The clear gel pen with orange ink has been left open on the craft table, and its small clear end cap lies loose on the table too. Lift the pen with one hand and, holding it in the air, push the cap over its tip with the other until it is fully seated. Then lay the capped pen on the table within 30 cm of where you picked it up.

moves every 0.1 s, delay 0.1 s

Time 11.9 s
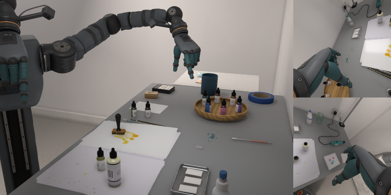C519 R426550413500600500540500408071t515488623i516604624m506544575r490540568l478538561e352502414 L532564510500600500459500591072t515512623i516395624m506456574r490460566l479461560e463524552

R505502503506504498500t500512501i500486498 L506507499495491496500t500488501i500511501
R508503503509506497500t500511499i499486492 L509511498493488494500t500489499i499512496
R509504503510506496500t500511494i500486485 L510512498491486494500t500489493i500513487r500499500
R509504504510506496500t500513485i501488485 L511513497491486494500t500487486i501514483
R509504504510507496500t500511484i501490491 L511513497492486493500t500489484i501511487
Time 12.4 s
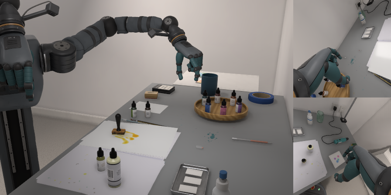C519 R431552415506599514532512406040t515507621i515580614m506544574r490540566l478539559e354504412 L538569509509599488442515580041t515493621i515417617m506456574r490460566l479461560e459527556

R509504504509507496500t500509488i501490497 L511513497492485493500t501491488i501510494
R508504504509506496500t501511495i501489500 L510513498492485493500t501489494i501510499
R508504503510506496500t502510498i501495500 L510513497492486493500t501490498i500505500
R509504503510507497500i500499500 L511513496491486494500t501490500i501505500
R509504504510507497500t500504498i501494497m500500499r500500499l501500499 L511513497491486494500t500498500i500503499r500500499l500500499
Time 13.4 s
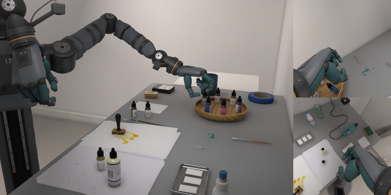C519 R443556420527585546511544411012t517527606i517565608m506543574r490540566l479539559e361512408 L552584504543586473418550529012t517473606i518436607m506457574r490460566l479461559e460524554

R508505504510506496500t500501500i500500499m500501500r500500499l500501500 L510510495492484497500t500499500i500501500m500499500r499500500l500500501e518505489
R508505504510507497500i500501500m500500501l501500500 L509509495492484498500i499493502m500500501r500500501
R509504504510507497500m500500501l500499500 L508507494492484499500m500500502
R509505505510506496500r500500501 L508506493493484500500
R508505504509506496500 L507506493493484500500
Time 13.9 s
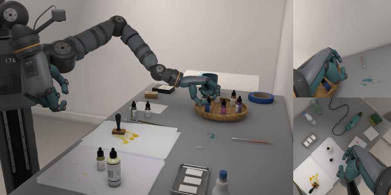C519 R449559422538573557504560420010t517529606i518565608m506544575r490540566l479539559e363517406 L558590500554580475416555496009t518470606i518436607m506457574r490460566l479461560e470526548

R508505504509507496500 L506505492493484501500
R508504505510507496500 L506504492493484502500
R508505505510506497500 L506503493493484503500
R508505505510506497500 L505503492493485504500
R509505505510507496500 L505502492493485504500
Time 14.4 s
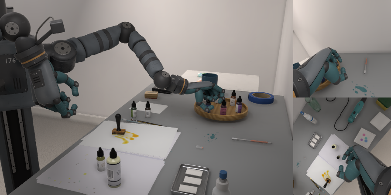C519 R455561425550559564500574433010t517529606i518565608m506544575r490540566l479539559e364522404 L562593496557580482421548463010t518471606i518435607m506457574r490460566l479461560e478531541

R509504504510507496500 L505501492492485504500
R508505505510506496500 L504501492492485505500
R508505505510506496500 L503500491493485506500
R508505505509507497500 L503500491493485506500
R508505505509507497500 L504500492493485506500
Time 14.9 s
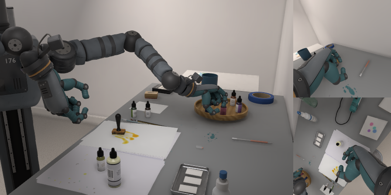C519 R461563427562542566498585448010t517529606i518565608m506544575r490540566l479539559e365528402 L565594491553584486431533436010t518471606i518435607m506457574r490460566l479461560e484539534

R508505506510506496500 L504500492493485506500
R508505505510506496500 L504500491493486506500
R509505505510507496500 L505501491493486506500
R509505506510507496500 L505502492492485506500
R508505506510506496500 L505503492492485506500
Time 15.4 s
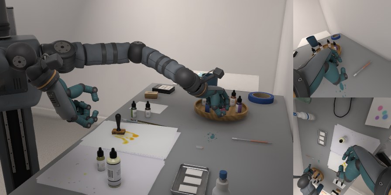C519 R468566430573525564498594466010t517529606i518565608m506544575r490540566l479539559e366534401 L568595487546588489450515415010t518471606i518435607m506457574r490460566l479461560e489547524

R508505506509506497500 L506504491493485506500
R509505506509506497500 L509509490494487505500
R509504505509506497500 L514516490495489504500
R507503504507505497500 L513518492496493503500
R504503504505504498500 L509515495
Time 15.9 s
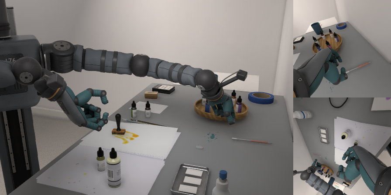C519 R474568432581509558501599483010t517529606i518565608m506544575r490540566l479539559e367540401 L574602481539591488471500404010t518471606i518435607m506457574r490460566l479461560e493555505

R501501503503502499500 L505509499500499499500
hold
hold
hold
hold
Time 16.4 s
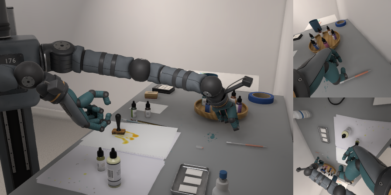C519 R475568433582506556502599486010t517529606i518565608m506544575r490540566l479539559e368542401 L576605480539591488473499404010t518471606i518435607m506457574r490460566l479461560e493558497

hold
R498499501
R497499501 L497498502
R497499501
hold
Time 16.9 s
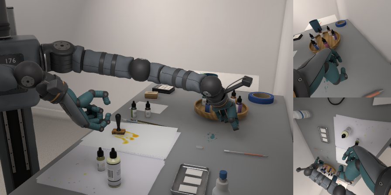C519 R474568433583506556502599486010t517529606i518565608m506544575r490540566l479539559e368541401 L576605480539591488473499404010t518471606i518435607m506457574r490460566l479461560e493558498

hold
L493502492
L488505482
L486507476
L485508474
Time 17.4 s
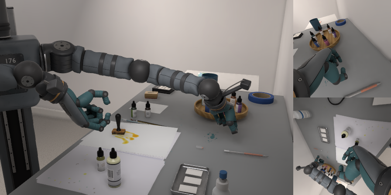C519 R474568433582506556502599486010t517529606i518565608m506544575r490540566l479539559e368541401 L573607475539591488473499404010t518471606i518435607m506457574r490460566l479461560e492558497

L484509472
L484509472501501500500
L485508474
L486509478
L491511487
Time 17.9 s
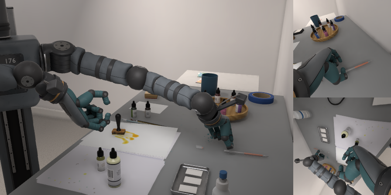C519 R474568433582506556502599486010t517529606i518565608m506544575r490540566l479539559e368541401 L566612460539591489472500404010t518471606i518435607m506457574r490460566l479461560e491562488

L495513495
L497510499
L497506501
hold
L498501501
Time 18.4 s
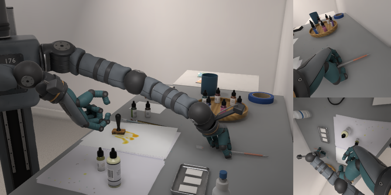C519 R474568433582506556502599486010t517529606i518565608m506544575r490540566l479539559e368541401 L564617457539591489472500404010t518470606i518435607m506457574r490460566l479461560e489564484

Lt499501501
L498501501i499500501
Lt500498501i500502501
Lt499496501i500504501
Li501505500
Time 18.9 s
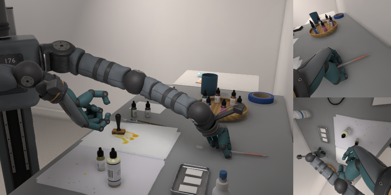C519 R474568433582506556502599486010t517529606i518565608m506544575r490540566l479539559e368541401 L564617457539591489472500404009t518470606i518436608m506457574r490460566l479461560e489564483

Li500505500
Lt500498500i501505500
Li500505500
Lt500498500i501505500
Lt499497500i500504500
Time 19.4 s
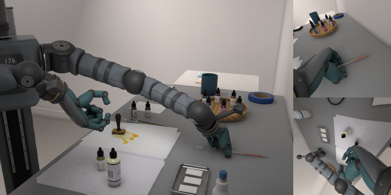C519 R474568433582506556502599486010t517529606i518565608m506544575r490540566l479539559e368541401 L564617457539591489472500404001t518466606i519443607m506457574r490460566l479461560e489564483

Li500504501
Lt499501500i500500501
Lt500498498i501503498m500500499r500500499l500500499
Lt500496498i501504498m500500498r500500498l500500498
hold
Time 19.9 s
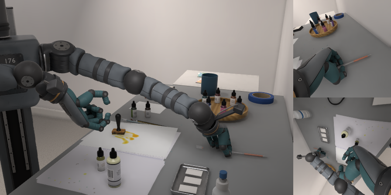C519 R474568433582506556502599486010t517529606i518565608m506544575r490540566l479539559e368541401 L564618457539591489472500404000t518465605i519446607m506457574r490460566l478461559e489564483

Li500503499m500500498r500500498
hold
Lt500495498i500505498m500500498r500499498l501499499
hold
Lt500493497i501506497l500499499
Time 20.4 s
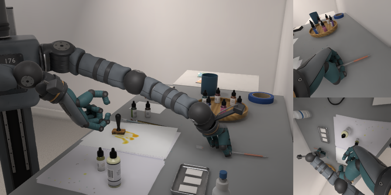C519 R474568433582506556502599486010t517529606i518565608m506544575r490540566l479539559e368541401 L564617457539591489472500404000t518464606i519447607m507456571r490459563l479461557e489564483

hold
hold
Lt501491496i502507496m500500499r500500499l500500499
hold
Lt501490496i501509495m500500499
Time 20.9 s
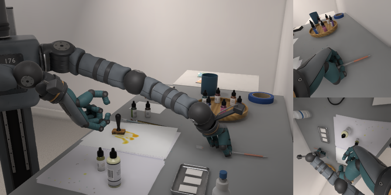C519 R474568433582506556502599486010t517529606i518565608m506544575r490540566l479539559e368541401 L564617457539591489472500404000t518464606i520447608m507456570r490459562l478460556e489564483

hold
Lt501489495i499510493m500500499r500500499l501500499
hold
Lt502489494i498512492l501502499
Lm500500499l501502499
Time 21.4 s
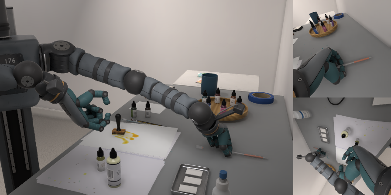C519 R474568433582506556502599486010t517529606i518565608m506544575r490540566l479539559e368541401 L564617457539591489472500404000t517464606i519446608m507456569r490459561l479460555e489564483

hold
hold
hold
Lt501489494
hold
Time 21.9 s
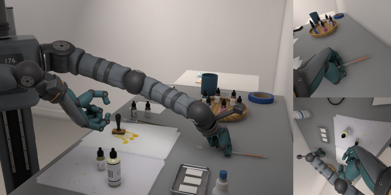C519 R474568433582506556502599486010t517529606i518565608m506544575r490540566l479539559e368541401 L564617457539591489472500404000t518464606i520447608m507456568r490459561l479462554e489564483

hold
hold
hold
R499499501500500499500 L498496501
R500499502 L497488501
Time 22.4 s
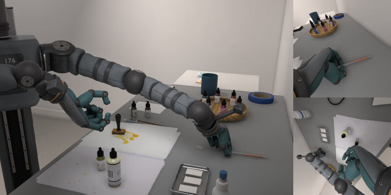C519 R474568433582506556502599486010t517529606i518565608m506544575r490540566l479539559e368541401 L564617457539591489472500404000t517464606i520447608m507456568r490459561l479462554e489564483

R501498504501501498500e502499501 L496475502498501500500
R501497505502501497500e502500501 L493464502497503501500
R502496506503500497500 L488456502495506503500
R503497506503500496500 L484452502493508505500
R504497507503501496500 L479453503491509506500
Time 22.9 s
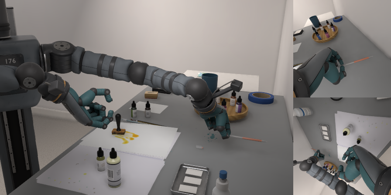C519 R476567435583500556507599490010t517529606i518565608m506544575r490540566l479539559e368541401 L561600457535592481466494406000t517464606i520447608m507456568r490459561l479462554e492559493

R504497507503501496500 L474456502490510506500
R504497507503501496500 L466462502490511506500
R504496506503501497500 L459469501490511507500
R504496507503500497500 L455477501490511507500
R504496507503500496500 L452483501491511507500
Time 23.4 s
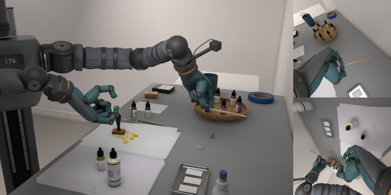C519 R479565439584491554513599495010t517529606i518565608m506544575r490540566l479539559e370544402 L543579457519589459450473418000t517464606i520447608m507456568r490459561l479462554e493551511

R504496507503501496500 L451485501491511507500
R505496507502501496500 L451486500490510507500
R506496508502501496500 L451486500490510507500
R507496509503501497500 L451486500491510507500e490490522
R508496509502500497500 L451485500490510507500
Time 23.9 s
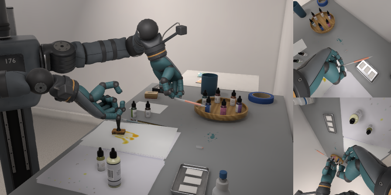C519 R483562442583483553520598500010t517529606i518565608m506544575r490540566l479539559e372546403 L516571457499582443440454435000t517464606i520447608m507456568r490459561l479462554e487542528

R509497508502500498500 L451485500490511507500
R509497507 L452486500491511506500
R508497508 L456487499491509506500
R506497506 L467490499493507505500
R503498503 L479493499496505504500
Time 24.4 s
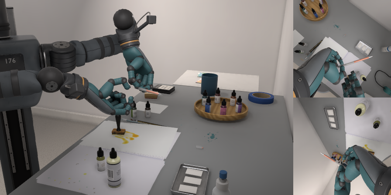C519 R488561447583479552522597503010t517529606i518565608m506544575r490540566l479539559e378546406 L490564457480571432436438455000t517464606i520447608m507456568r490459561l479462554e481539539

L489496499
L496498499499501501500
R499499501 L498499500
hold
R499500501500501499500
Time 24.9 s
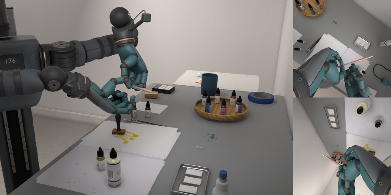C519 R489561447583480552522597503010t517529606i518565608m506544575r490540566l479539559e379546407 L486562456476568431436435459000t517464606i520447608m507456568r490459561l479462554e480539540

R500499502501504500500
R501498505501507500500e505483504
R505497508501507500500e509487507
R508496508502506500500e510495508
R507497507e509500507
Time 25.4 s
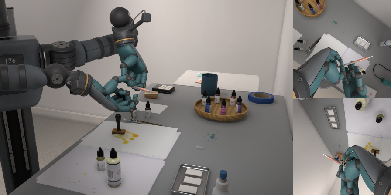C519 R492560449587479544523597502010t517529606i518565608m506544575r490540566l479539559e380541408 L486562457476568431436435459000t517464606i520447608m507456568r490459561l479462554e480539541

R504498504e508506505
R501499502500501500500e505505503
hold
hold
hold
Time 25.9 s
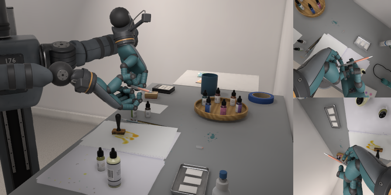C519 R494559450588478541523597503010t517529606i518565608m506544575r490540566l479539559e383541410 L486562456476568431436435459000t517464606i520447608m507456568r490459561l479462554e480539541

Rt500505500i500495500
hold
Ri501495500
Rt500502500i501495500
Ri501495500
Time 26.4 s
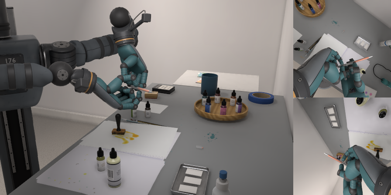C519 R494559450588478541523597502003t517533607i518560608m506543575r490540566l479539559e383541410 L486562457476568431436435459000t517464606i520447608m507456568r490459561l479462554e480539541

Rt500502500i500495500
Rt500503500i500495500
Rt500503500i500499500
Rt501503497i501496497m500500499r500500499
Rt502512492i503487491m500500497r500500497l501501498
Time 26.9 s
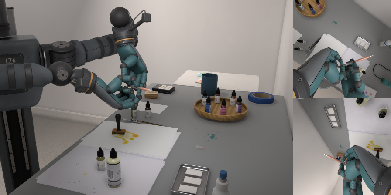C519 R494559450588478541523597503000t517536607i519555609m506543575r490540566l479539559e383541410 L486562457476568431436435459000t517464606i520447608m507456568r490459561l479462554e480539541

Rt503520485i505480484
Rt503522485i505479483m500500497r500500497l501501497
Rt503522485i505478483m500500497r500500497
Rm500500497r500500497l500500498
Rm500500497r500500497l500500498
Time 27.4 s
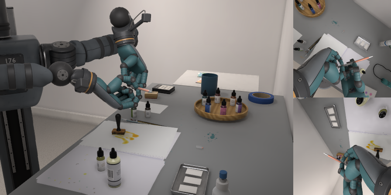C519 R494559450588478541523597503000t518538605i519553607m506544570r490540562l479540556e383541410 L486562457476568431436435459000t517464606i520447608m507456568r490459561l479462554e480539541

Rm500500497r500500497l500500498
hold
Rm500500498l501498500
hold
hold
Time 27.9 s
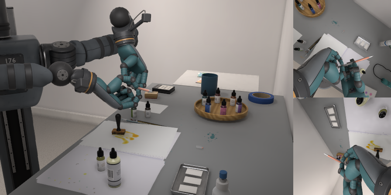C519 R494559450588478542523597502000t518538605i519553608m507544566r490540559l479539554e383541410 L486562457476568431436435459000t517464606i520447608m507456568r490459561l479462554e480539541

Rl501500500
hold
hold
hold
hold
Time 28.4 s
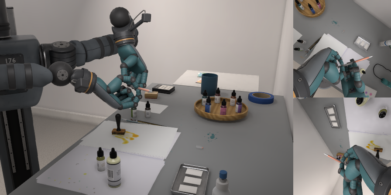C519 R494559450588478542523597503000t518538605i519553608m507544566r491540559l480538554e383541410 L486562457476568431436435459000t517464606i520447608m507456568r490459561l479462554e480539541

hold
hold
Lt501494497i501506497
Lt500500501i500501500
Lt500501500i500499500
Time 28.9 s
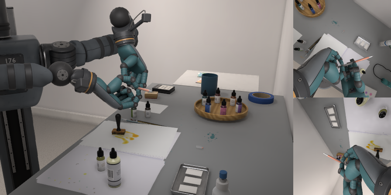C519 R494559450588478542523597502000t518538605i519553608m507544566r491540559l480538554e383541410 L486562457476568431436435459000t517464606i520447608m507456568r490459561l479462554e480539541

Lt500502500i500498500
Lt500503500i500497500
Lt500503500i499497500
Lt500507500i498490500m500500503r500500502l500500501
Lt500505500m500500504r500501503l500500502
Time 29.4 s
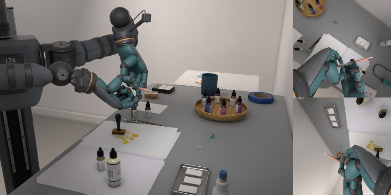C519 R494559450588478541523597503000t518538605i519553608m507544566r491540559l480538554e383541410 L486562457476568431436435459003t517468607i519443608m507456568r490459561l479462554e480539541

Lt501502500m500500505r500501504l500499504
Lr500500502
Lm500500502r500500502l500499503
hold
Lm500500501
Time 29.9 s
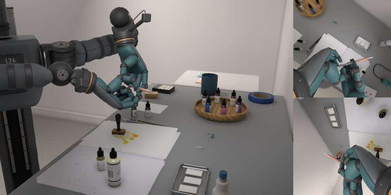C519 R494559450588478541523597503000t518538605i519553608m507544566r491540559l480538554e383541410 L486562457476568431436435459010t518471607i518435608m507457573r491460565l479461559e480539541

hold
hold
L500495504
L501491509r499500501
L503487513e496502506
